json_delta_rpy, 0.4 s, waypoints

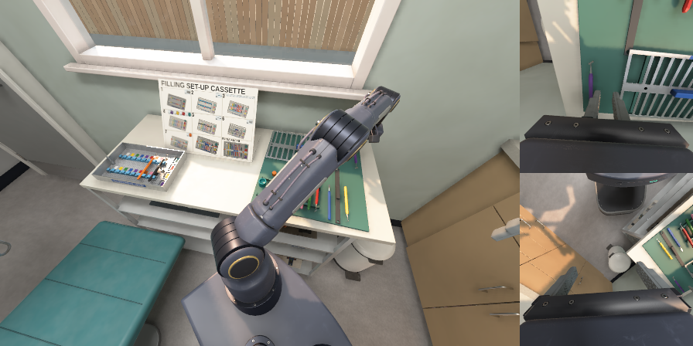R 413 -168 309, 0 0 -100, 0 100 0, 110. L 666 257 89, 9 8 -99, -61 79 1, 22. Base. Head 52 52. Camera 20 59 621, 38 49 -78, 78 -62 0

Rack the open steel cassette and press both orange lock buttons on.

{"right": {"position": {"x": 0.0, "y": -0.2, "z": 0.0}}, "left": {"position": {"x": 37.1, "y": -24.7, "z": -24.5}, "rotation": {"roll": 0.1, "pitch": -0.6, "yaw": 0.0}}}
